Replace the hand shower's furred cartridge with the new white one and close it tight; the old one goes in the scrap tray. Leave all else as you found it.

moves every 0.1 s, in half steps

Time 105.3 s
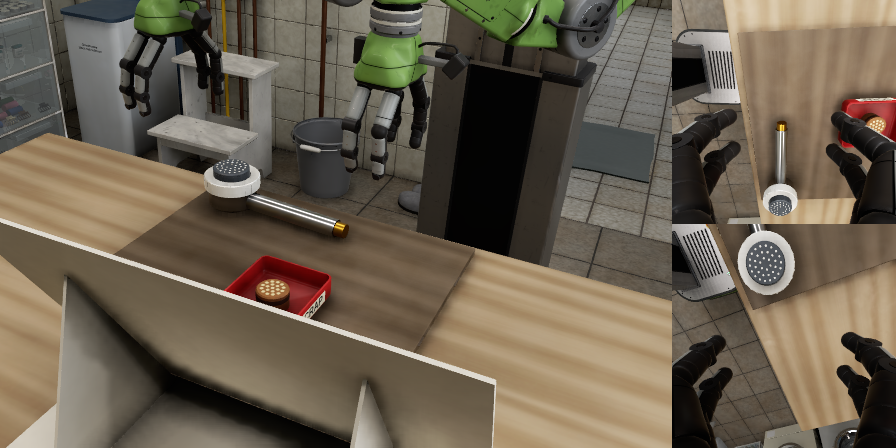C530 R445591495500600500431500428110t519437647i518563646m482563647r482437647e502554540 L519591452500600500451500413090t518553647i518447647m482447647r482553647e581556490

hold
hold
hold
hold
hold
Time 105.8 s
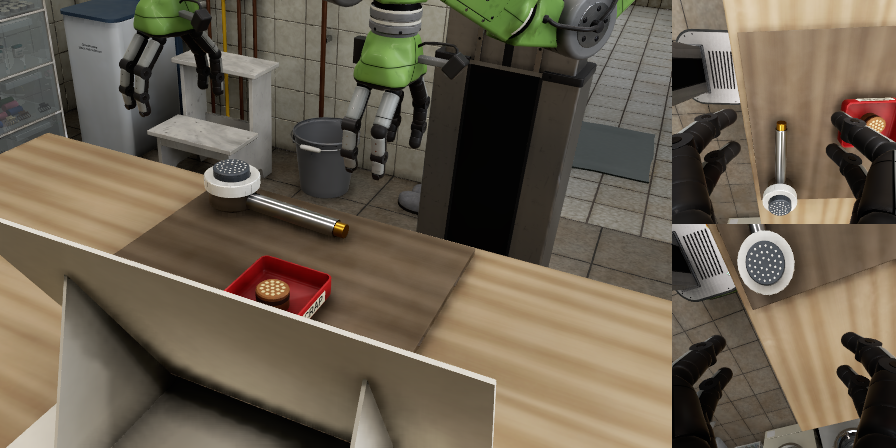C530 R445591495500600500431500428110t519437647i518563646m482563647r482437647e502554540 L519591452500600500451500413090t518553647i518447647m482447647r482553647e581556490

hold
hold
hold
hold
hold
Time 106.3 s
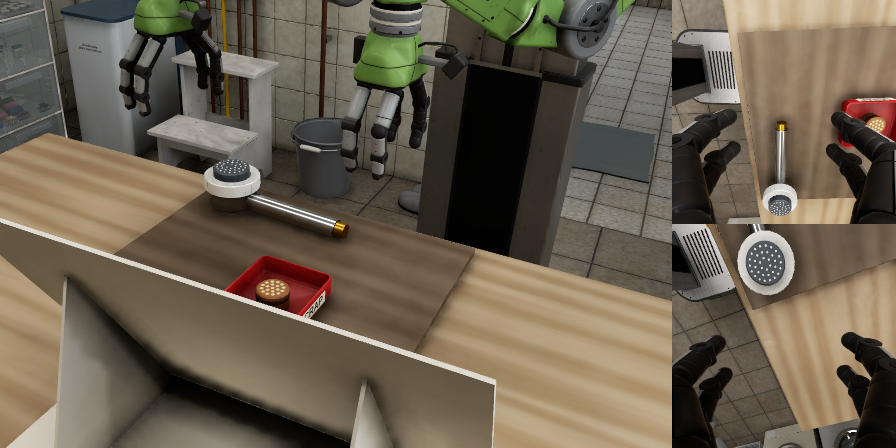C530 R445591495500600500431500428110t519437647i518563646m482563647r482437647e502554540 L519591452500600500451500413090t518553647i518447647m482447647r482553647e581556489

done
